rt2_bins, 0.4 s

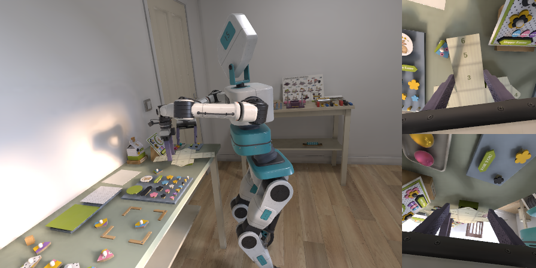R 406 -145 927, 4 76 -65, -100 5 0, 98. L 488 18 913, 0 1 -100, -5 -100 -1, 74. Base. Camera 267 1195 1377, 3 -96 -29, -99 1 -12

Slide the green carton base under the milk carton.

0 128 127 128 129 128 128 60 127 111 110 128 128 128 116 128 128 128
